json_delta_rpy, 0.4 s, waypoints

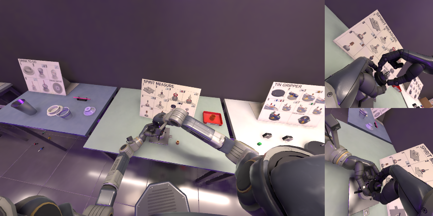R 464 -47 119, 0 -1 -100, 81 59 0, 35, tips 15 22 124, 24 71 125, 7 72 126, -10 40 66, -21 39 59. L 464 -45 96, -1 -100 0, -100 1 0, 28, tips 15 -17 124, 15 -75 126, 7 -45 62, -10 -43 56, -22 -42 50. Base. Head -9 50. Camera 109 -12 730, 64 -10 -76, -15 -99 0

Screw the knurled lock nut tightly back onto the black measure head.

{"right": {"position": {"x": 0.6, "y": -2.2, "z": 0.1}, "rotation": {"roll": 0.2, "pitch": 0.6, "yaw": 46.4}, "grip": 0.37, "thumb": {"thumb_x": -0.3, "thumb_y": 0.1, "thumb_z": 0.5}, "index": {"index_x": 0.0, "index_y": 0.1, "index_z": 0.0}, "middle": {"middle_x": 0.0, "middle_y": 0.8, "middle_z": 0.0}, "ring": {"ring_x": -0.1, "ring_y": -0.2, "ring_z": 0.5}, "little": {"little_x": 0.4, "little_y": 0.1, "little_z": 0.3}}, "left": {"position": {"x": 0.2, "y": -0.4, "z": -0.5}, "grip": 0.13, "thumb": {"thumb_x": -0.5, "thumb_y": -17.1, "thumb_z": -3.0}, "index": {"index_x": 2.4, "index_y": 18.5, "index_z": -3.7}, "middle": {"middle_x": 0.0, "middle_y": 0.8, "middle_z": 0.6}, "ring": {"ring_x": -0.1, "ring_y": -0.3, "ring_z": -0.2}, "little": {"little_x": 0.4, "little_y": 0.0, "little_z": 0.0}}, "base": {"forward": -0.1, "left": 0.0, "turn_left": 0.0}, "head": {"pan": -0.1, "tilt": 0.0}}
